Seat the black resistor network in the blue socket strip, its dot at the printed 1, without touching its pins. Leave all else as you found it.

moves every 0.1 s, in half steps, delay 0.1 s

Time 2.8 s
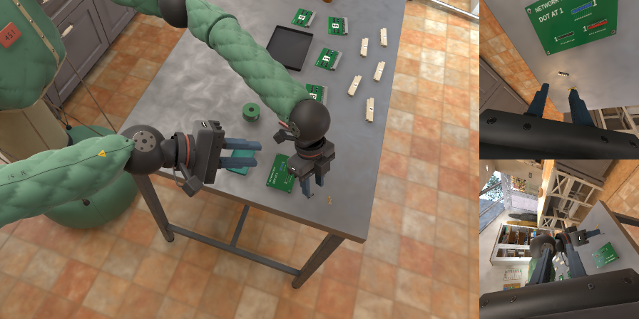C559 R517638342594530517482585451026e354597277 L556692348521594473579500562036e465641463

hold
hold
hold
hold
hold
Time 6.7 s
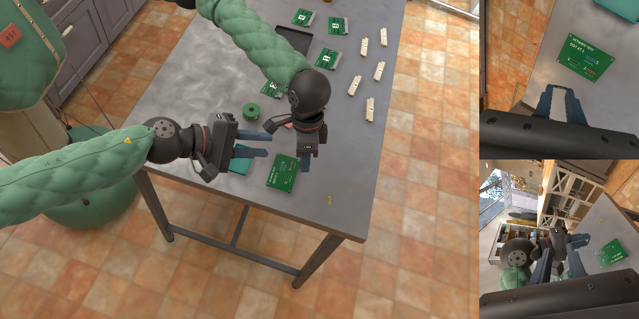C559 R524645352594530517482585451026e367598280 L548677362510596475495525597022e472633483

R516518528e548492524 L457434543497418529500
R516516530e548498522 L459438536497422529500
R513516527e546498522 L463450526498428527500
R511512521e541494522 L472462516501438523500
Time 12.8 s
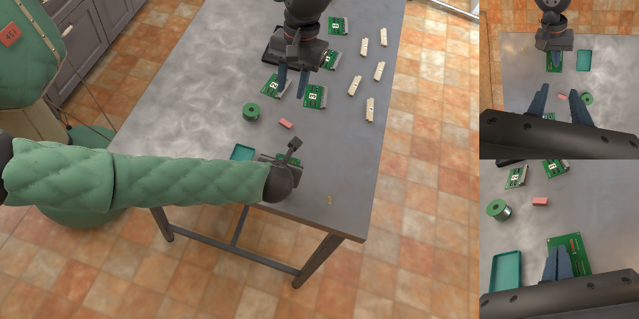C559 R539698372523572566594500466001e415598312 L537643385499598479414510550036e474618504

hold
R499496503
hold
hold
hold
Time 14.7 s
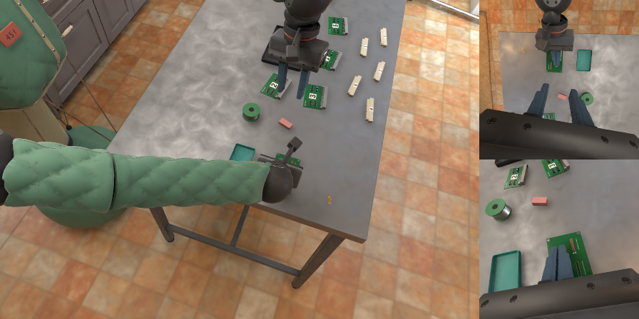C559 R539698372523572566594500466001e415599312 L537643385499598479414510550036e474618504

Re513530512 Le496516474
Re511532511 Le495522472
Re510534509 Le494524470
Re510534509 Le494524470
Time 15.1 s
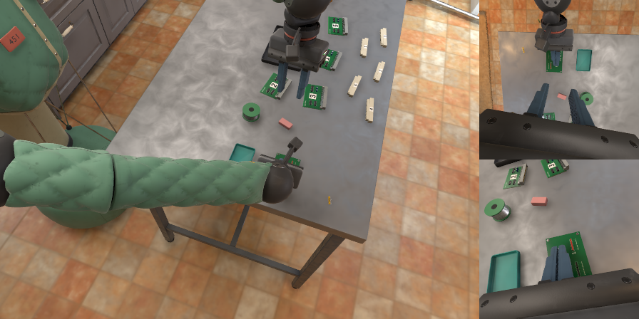C559 R540698372523572565594500466001e414601313 L537643385499598479414510550036e474620503

Re511536511 Le494524470
Re511532511 L499496503e494520470
R497498503 L499498503e495516472
R499496503
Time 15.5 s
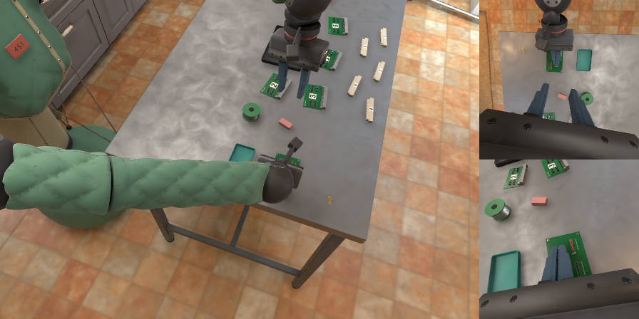C559 R539698372523572566594500466001e412604313 L537643385499598479414510550036e473622501

hold
hold
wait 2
R499498503
R497500503
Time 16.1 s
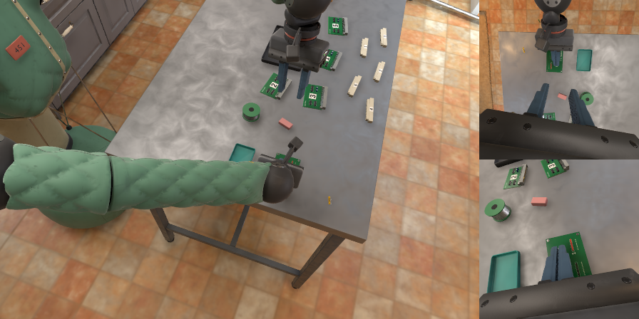C559 R540698372523572566594500466001e413604313 L537643385499598479414510550036e473622501

R497502503
hold
R499498503
hold
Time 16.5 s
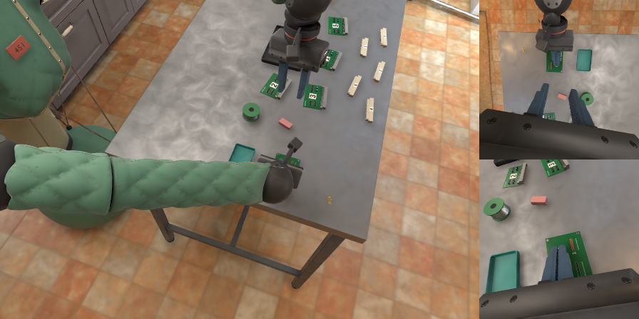C559 R540699373523572566594500466001e413604313 L537643385499598479414510550036e473622501

hold
R498498501499498498500
hold
R499498503
R499498503
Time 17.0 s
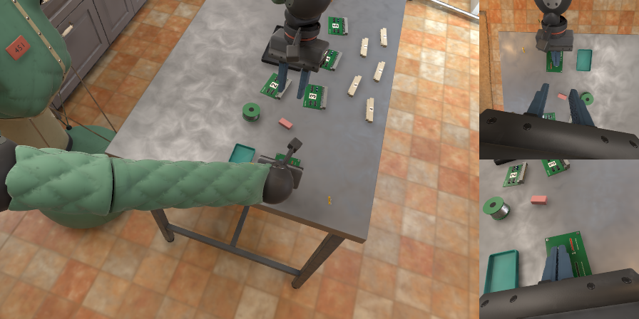C559 R540699373523572566594500467001e413605313 L537643385499598479414510550036e473622501

hold
R499500503
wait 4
R496502502
hold
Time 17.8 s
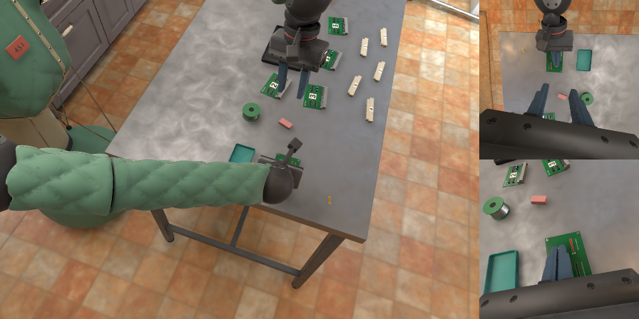C559 R539699372523572566594500467001e413605313 L537643385499598479414510550036e473622501

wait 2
R497502503
R497504503
R497508503
R496510502
R496512502
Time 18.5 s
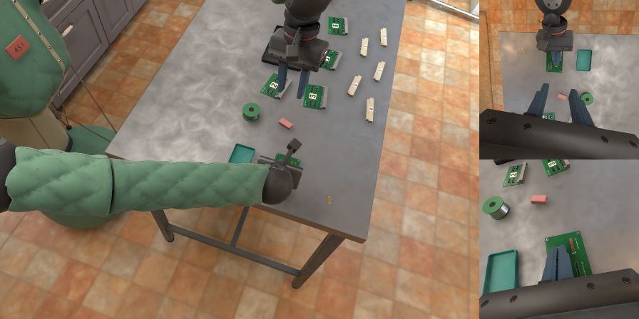C559 R539700373524571566594499467001e413605312 L537643385499598479414510550036e473622501

hold
hold
R497504503
R497498503498500501515
L497496503
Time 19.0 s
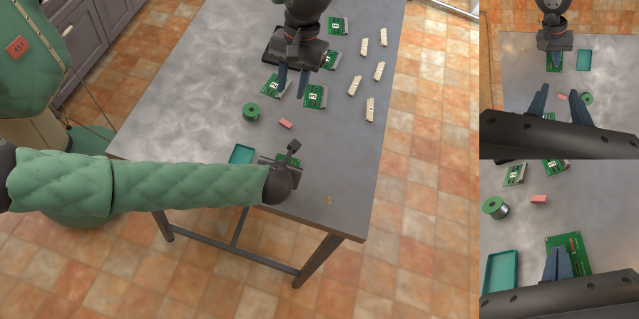C559 R540700373524571566594499467001e413605312 L537643385499598479414510550036e473623501

R497498503498500501500
hold
R497494503
R496484502
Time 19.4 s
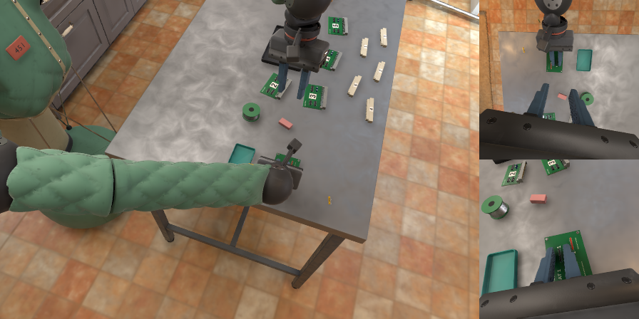C559 R539700373523572565594499467016e413605313 L537643385499598479414510550036e473622501

R497470499
R494448491
R490430480
R485424469
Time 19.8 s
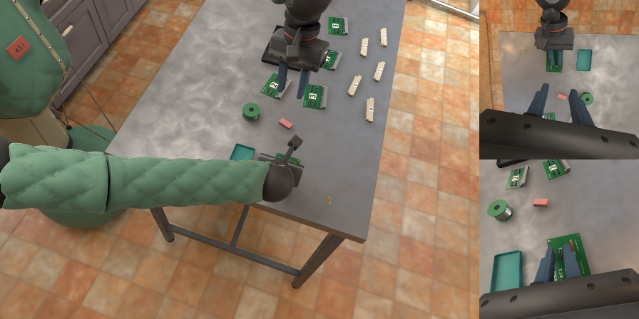C559 R539692371523572565594499467016e409600312 L537643385499598479414510550036e473622501

R486428465 L496496502
R488444470
R491462478
R494480490
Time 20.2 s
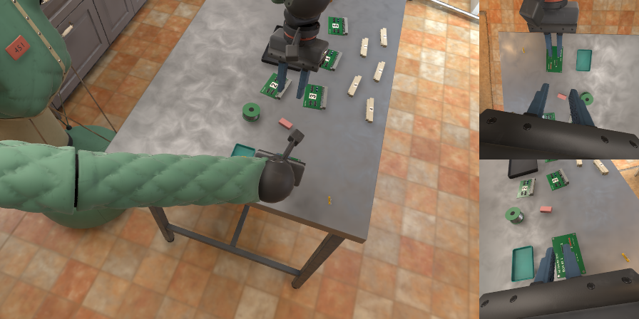C559 R536679364523572565594499467016e404595309 L537643385499598479414510550036e473622501

R497490499
hold
L498496505
hold
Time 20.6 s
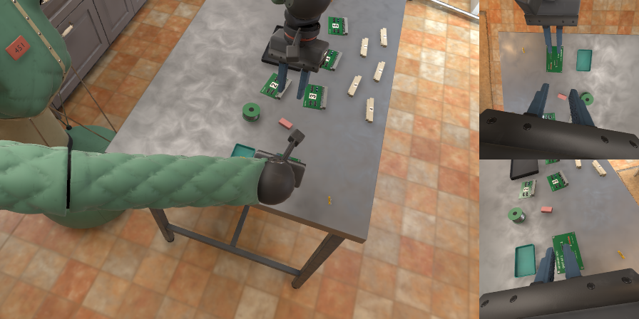C559 R536678363523572565594499467016e403595309 L537643385499598479414510550036e473622501

L497496503
hold
hold
hold
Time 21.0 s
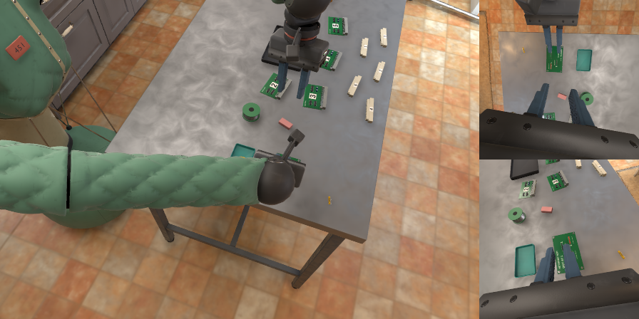C559 R536678363523572565594499467016e403595309 L537643385499598479414510550036e473622501

hold
R496496502
hold
hold
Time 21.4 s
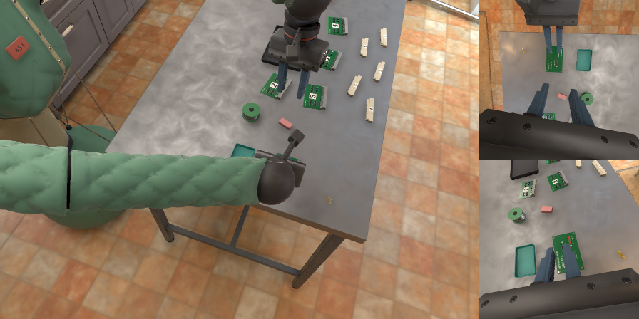C559 R536678363523572565594499467016e403595309 L537643385499598479414510550036e473622501

hold
hold
hold
R499496503
done
